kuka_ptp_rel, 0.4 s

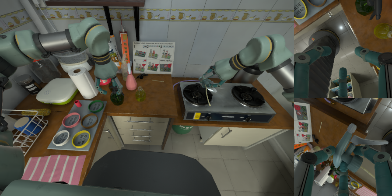R joints 68 51 -49 102 -133 103 19, 575 -257 299, 38 33 -86, -92 19 -34, 34, tips 0 -26 151, 26 17 148, -15 11 147. L joints 102 43 -93 108 -117 112 32, 472 200 298, 0 0 -100, 100 4 0, 54, tips 0 35 146, 30 -17 147, -30 -17 147. Torso joints 499. Base. Head 5 49. Camera 105 6 672, 65 5 -75, 8 -100 0

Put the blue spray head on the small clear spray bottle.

R: PTP_REL {A1 -8.51, A2 -8.91, A3 5.45, A4 -1.57, A5 -4.05, A6 -20.59, A7 -0.35}
R: GRIP(19.1)
L: GRIP(54.4)
